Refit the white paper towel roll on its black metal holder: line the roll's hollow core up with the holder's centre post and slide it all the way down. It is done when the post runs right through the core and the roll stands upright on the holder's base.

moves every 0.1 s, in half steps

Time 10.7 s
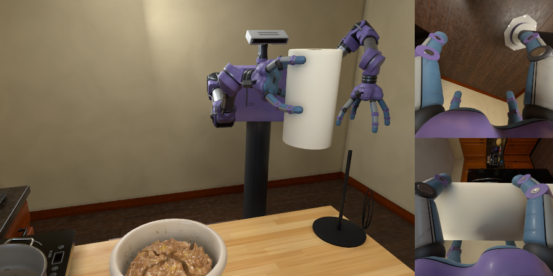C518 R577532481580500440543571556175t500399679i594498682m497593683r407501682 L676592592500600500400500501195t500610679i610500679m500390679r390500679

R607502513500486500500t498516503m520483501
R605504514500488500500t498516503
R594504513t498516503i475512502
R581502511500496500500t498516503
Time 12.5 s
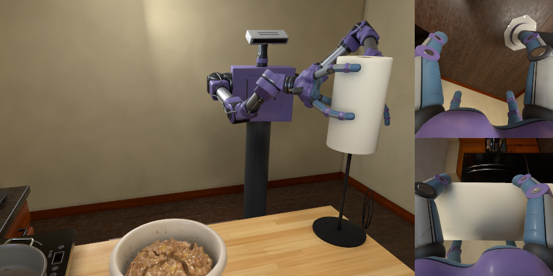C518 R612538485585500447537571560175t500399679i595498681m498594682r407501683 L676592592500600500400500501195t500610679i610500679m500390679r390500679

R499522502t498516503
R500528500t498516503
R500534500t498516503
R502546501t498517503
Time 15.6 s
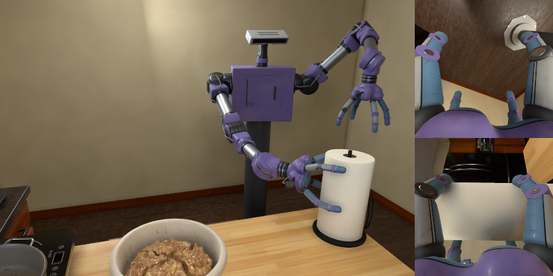C518 R612615485585499447537571560175t500400680i595498682m498594682r407501682 L676592592500600500400500501195t500610679i610500679m500390679r390500679

Rt497517503
Rt497517503
Rt497517503
Rt497517503
Rt497517503
Rt497517503
Rt497517503
Rt497516503i476509502m517483501r517481500
Rt499506502i489504502m504492501r508495501
Rt500499500i500500501m500501500r499500500
Rt500498500i503501501m501502501r498499501
Rt500497500i504501501m502504501r496498501
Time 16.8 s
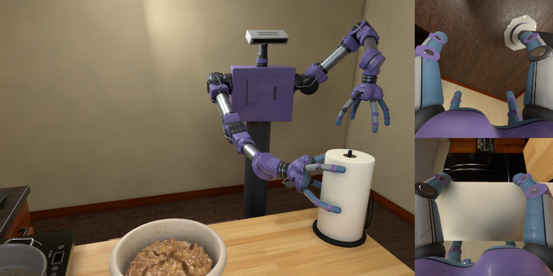C518 R612615485585499447538571560181t500397680i598496682m496597682r403503682 L676592592500600500400500501195t500610679i610500679m500390679r390500679

Rt500491499i514502496m503514496r486497497
Rt500480491i527504486m504529485r471496486
Rt500478488i530504482m504532481r469497482
Rt500488493i514502492m502516491r485499491
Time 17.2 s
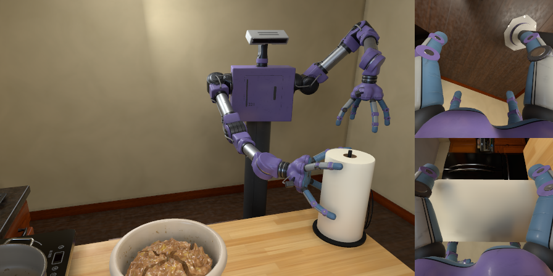C518 R612615485585499447537571560195t500375670i625500669m500626668r375500669 L676592592500600500400500501195t500610679i610500679m500390679r390500679

Rt500498499i501500500m500501500r499500499
Rm499494504
Rt500504501
Ri498500501m500498501
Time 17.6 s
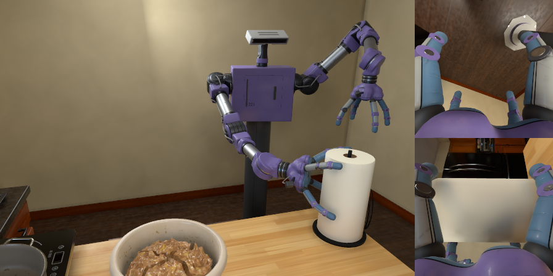C518 R612615485585499447537571560195t500377671i623500671m500623671r377500671 L676592592500600500400500501195t500610679i610500679m500390679r390500679

R494502504
R482508509502500501500
R469508518
R458502526t500497499i502500498m500502499r498500499
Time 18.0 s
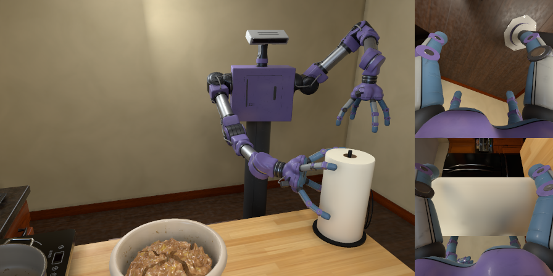C518 R608616488585500447537571560195t500378671i622500671m500622671r378500671 L676592592500600500400500501195t500610679i610500679m500390679r390500679

R443496534t500486488i516500490m500515491r485500491
R428490542t500486488m500516491r484500491
R421486548t500490491
R420480550
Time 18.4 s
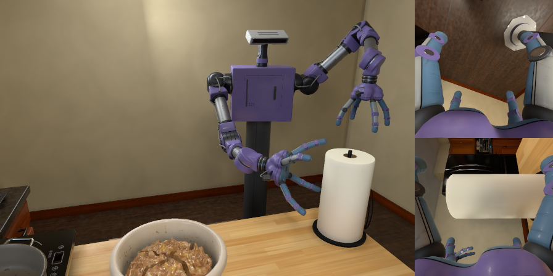C518 R593614497585501447537571560195t500364659i637500662m500638662r362500662 L676592592500600500400500501195t500610679i610500679m500390679r390500679

R426480546m500501499
R436480540
R449482531
R459482524
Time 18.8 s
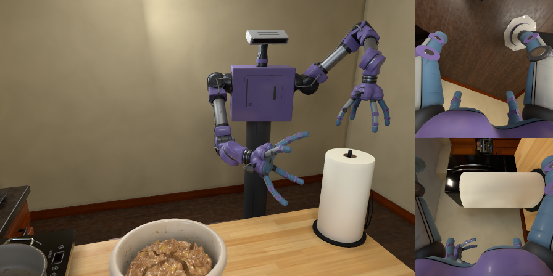C518 R580610505585501447537571560195t500363659i637500662m500638662r362500662 L676592592500600500400500501195t500610679i610500679m500390679r390500679

R475488514
R488494505
hold
R500500500
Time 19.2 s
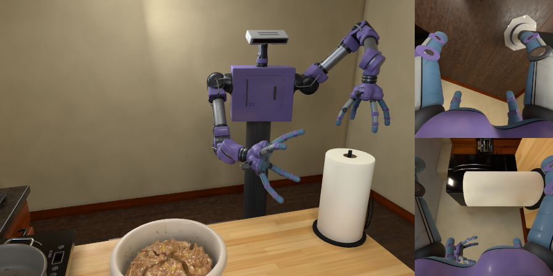C518 R578609506585500447537571560195t500363659i637500662m500638662r362500662 L676592592500600500400500501195t500610679i610500679m500390679r390500679

hold
hold
hold
hold
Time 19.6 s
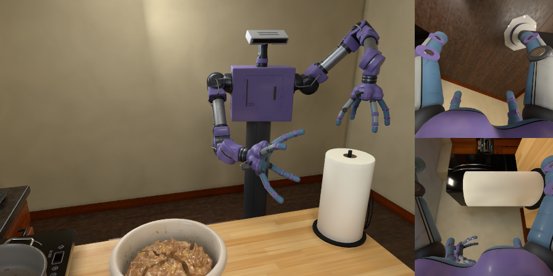C518 R578609506585500447537571560195t500363659i637500662m500638662r362500662 L676592592500600500400500501195t500610679i610500679m500390679r390500679

hold
hold
hold
hold
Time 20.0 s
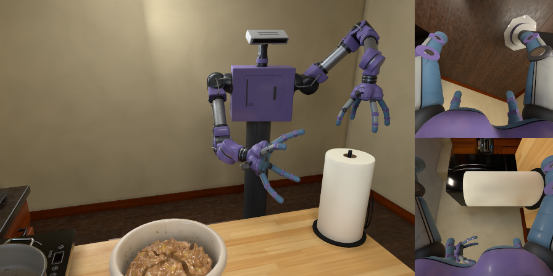C518 R578609506585500447537571560195t500363659i637500662m500638662r362500662 L676592592500600500400500501195t500610679i610500679m500390679r390500679

done
